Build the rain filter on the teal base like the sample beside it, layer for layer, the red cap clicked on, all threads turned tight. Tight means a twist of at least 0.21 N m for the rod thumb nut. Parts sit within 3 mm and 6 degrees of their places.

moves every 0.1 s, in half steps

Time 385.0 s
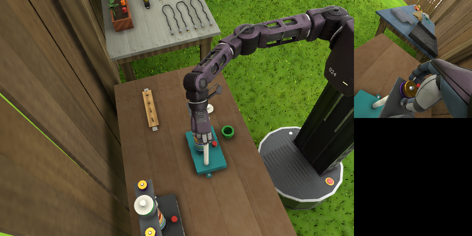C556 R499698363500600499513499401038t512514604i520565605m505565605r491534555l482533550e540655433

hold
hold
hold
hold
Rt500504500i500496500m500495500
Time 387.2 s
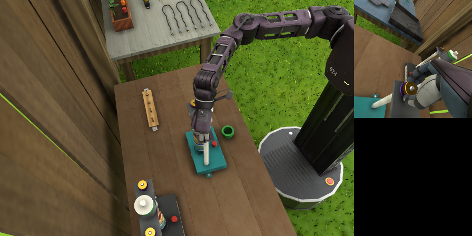C556 R499698363500600499475499403022t511522604i521556605m506557605r492534550l482533545e539651441

R502498500502542500500t505527489r500501498l500501498
R502498500502542500500t506528489
R502500500500540500500
R502500500500532500500
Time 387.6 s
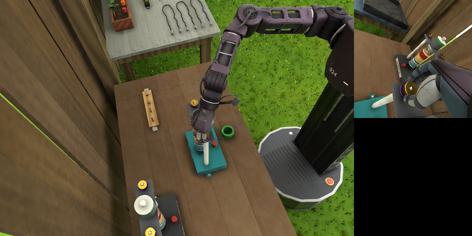C556 R499698363500600499446499416021t510522604i521556605m506557605r492535548l482534543e540643442

R502498500500522500500t507527489r500501499l500501499
R502498500502516500500
R502500500502514500500
R502500500500514500500
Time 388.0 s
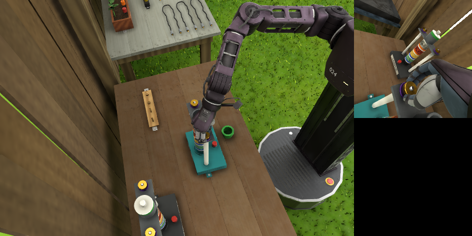C556 R499698363500600500437500422021t511522604i521556605m506557605r492536547l482535542e541640441

R502498500500514500500
R502498500500514500500t508527489
R502500500500514500500
R502500500500514500500
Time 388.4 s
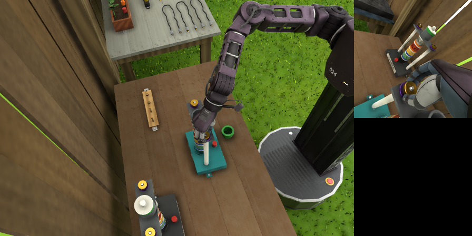C556 R499698363500600499429499430021t512522604i521556605m506557605r492536547l482535542e541639440

R504498500502514500500
R504498500502514500500
R504500500500516500500
R504500500500524500500
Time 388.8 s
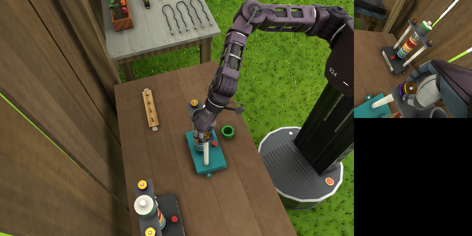C556 R499698363500600499422499438021t512522604i521556605m506557605r492536547l482535542e541637439

R504500500500534500500
R502498500500498500500
Rt508527489i496486495
hold
